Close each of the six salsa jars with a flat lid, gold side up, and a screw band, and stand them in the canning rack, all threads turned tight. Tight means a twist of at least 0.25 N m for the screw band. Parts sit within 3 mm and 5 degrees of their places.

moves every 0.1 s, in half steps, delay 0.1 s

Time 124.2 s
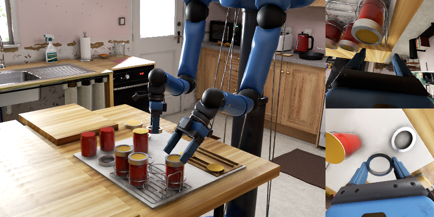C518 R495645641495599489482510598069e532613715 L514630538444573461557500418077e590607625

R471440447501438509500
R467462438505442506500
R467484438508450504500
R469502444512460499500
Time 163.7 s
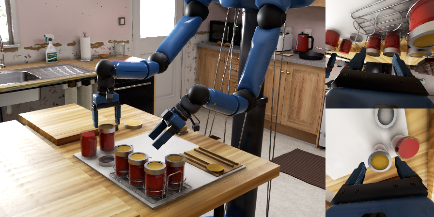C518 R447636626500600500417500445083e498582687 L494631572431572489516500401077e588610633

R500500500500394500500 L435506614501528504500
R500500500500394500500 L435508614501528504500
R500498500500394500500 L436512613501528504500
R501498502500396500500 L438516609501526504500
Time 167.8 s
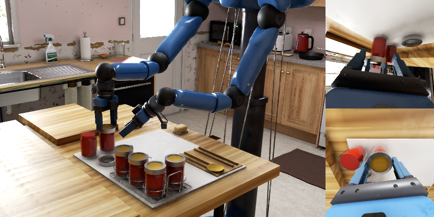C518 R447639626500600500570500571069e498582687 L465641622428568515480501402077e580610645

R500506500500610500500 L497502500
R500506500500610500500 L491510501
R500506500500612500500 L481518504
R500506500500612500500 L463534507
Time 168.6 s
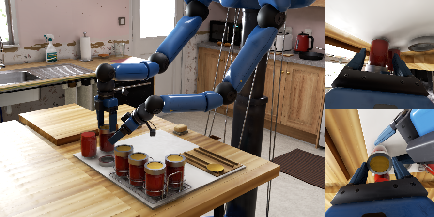C518 R447640626499600500563500423069e498582687 L452651624428568515480501402077e570605644

R501504502502602499500 L466506508
R501504502500576500500 L479502505
R500504500500546500500 L490500503499500498475
R500502500500520500500
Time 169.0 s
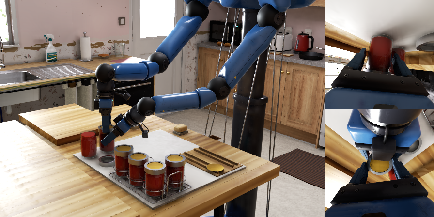C518 R447640626500600500503500400069e498582687 L446652626428568515480500402077e563600643

R500502500500506500500
hold
hold
hold
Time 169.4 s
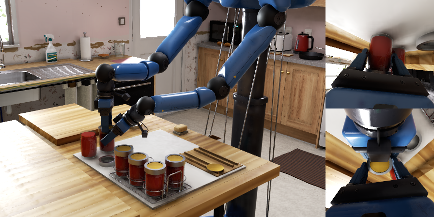C518 R447640626500600500497500400069e498582687 L446652626429568514480500402068e562599643

R500502500500502500500
R500502500500516500500
R500500500500532500500
R500500500500540500500
R500498500500542500500
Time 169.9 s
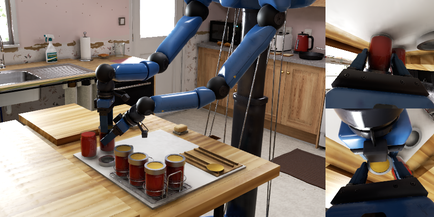C518 R447640626500600501484501401070e498582687 L446652626429568516478500403068e562599643

R500498500500538500500
R500496500498528501500
R500496500498516501500
hold
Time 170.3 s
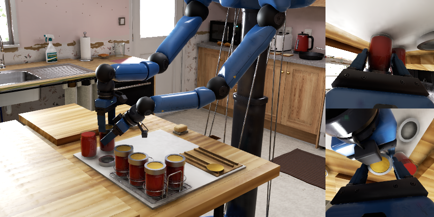C518 R447640626500600500464500407069e498582687 L446652626429568516478499403068e562599643

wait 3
L499502498
R500494500
hold
hold
R500494500500506500510
R500494500500506500508
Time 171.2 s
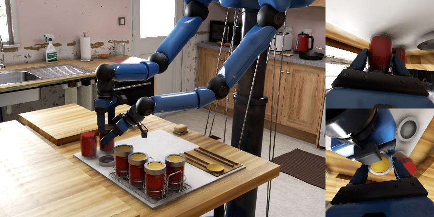C518 R447640626500600500463500407069e498582687 L445652626429568516478499403068e562599643

hold
hold
hold
hold
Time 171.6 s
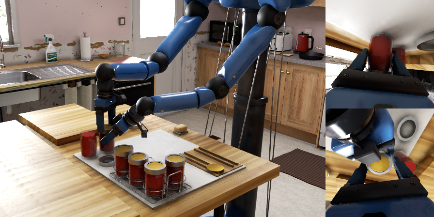C518 R446639626500600500462500408077e498582687 L445652626429568515479500402068e562599643

R503498500
R502492499
R501478502498500501500
R504458505495500504500
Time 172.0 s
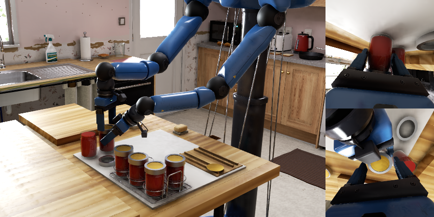C518 R447636626499600500461499408077e498582687 L445652626428568514480500402068e562599643

R511452519490500507500
R523458538488502511500
R532470558487504512500
R543482575485504513500 L503496500
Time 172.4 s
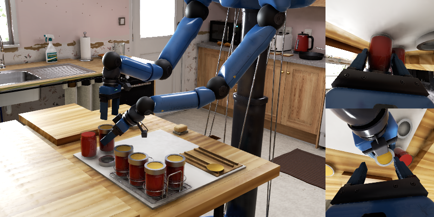C518 R450628631493599492460490409077e503591693 L445652626428568514480500402068e562599643

R552494588487504512500 L506486498
R555502593489504508500 L514464495
R555508589494504505500 L527444490
R549516578498504501500 L553436484
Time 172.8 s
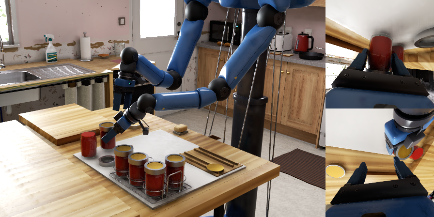C518 R461627650484597482459477412077e516607710 L447648625429569514480500402068e564601643

R540520562 L574436476
R525520538504502499500 L582442470501500502500
R511518519 L582446467
R505512506503500498500 L579446460
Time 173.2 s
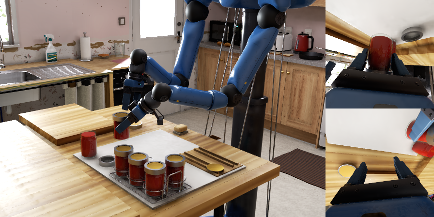C518 R468630662484597483457478413077e525614721 L464635620429569514480500402068e576608644

R501506502502500496500 L571444451
L556444437
R500500503 L545442425
L535444415
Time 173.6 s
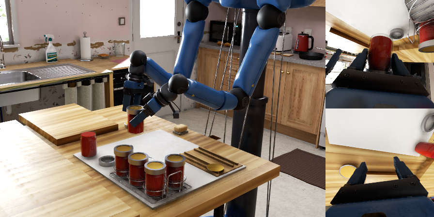C518 R468632662485598484456479412077e525614722 L478624608429569515480500402068e583611641

L526452414
L524476421
L521508433
L515548452
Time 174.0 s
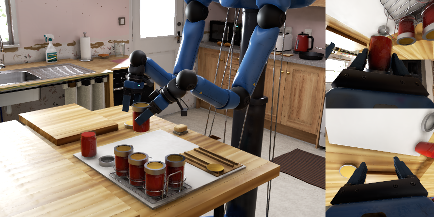C518 R468632662485598484456479412077e525614722 L484618590429569515480500402068e581607632

L509572471
L506580488
L504570495
L503552500
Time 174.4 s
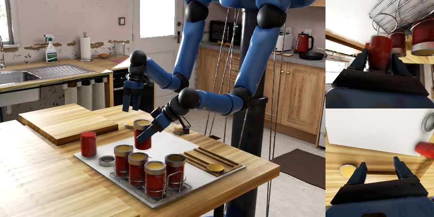C518 R468632662485598484457480412077e525614722 L485634584429569515480500402068e583607630

L503534500
L503518500
L501506502
hold
